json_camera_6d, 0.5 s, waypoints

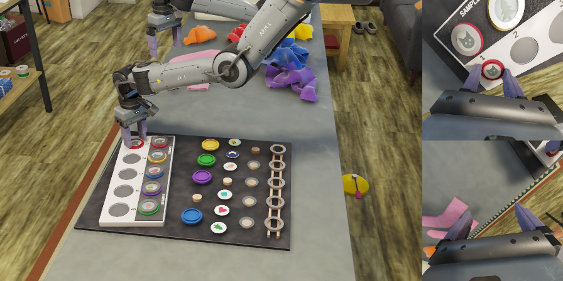R -151 -308 1580, 1 83 56, -69 41 -60, 94. L -236 -4 1476, 1 83 55, -71 39 -58, 47. Base. Camera 859, -1 -83 -56
{"right": {"position": [-0.151, -0.308, 1.580], "rotation": [0.727, 0.377, -0.574, -0.687, 0.410, -0.600], "gripper": 0.094}, "left": {"position": [-0.236, -0.004, 1.476], "rotation": [0.701, 0.389, -0.598, -0.713, 0.394, -0.580], "gripper": 0.047}, "base": [0.000, 0.000, 0.000]}

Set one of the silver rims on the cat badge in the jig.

{"right": {"position": [-0.151, -0.308, 1.580], "rotation": [0.727, 0.377, -0.574, -0.687, 0.410, -0.600], "gripper": 0.094}, "left": {"position": [-0.196, -0.023, 1.460], "rotation": [0.701, 0.389, -0.598, -0.713, 0.394, -0.580], "gripper": 0.058}, "base": [0.000, 0.000, 0.000]}
